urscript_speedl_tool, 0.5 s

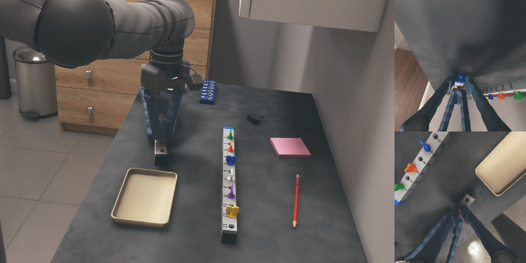R -36 479 860, 0 100 0, -65 0 -76, 2. L -43 501 906, 6 70 -71, 100 0 8, 24. Camera 525, 4 47 88, 100 -8 0

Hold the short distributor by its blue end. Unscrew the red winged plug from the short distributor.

speedl(in_tool([0.000, 0.000, 0.000, -0.01, 0.00, -2.09]), a=5) # right
rq_move(255) # right
speedl(in_tool([0.000, 0.000, 0.000, 0.00, 0.00, 0.00]), a=5) # left
rq_move(255) # left
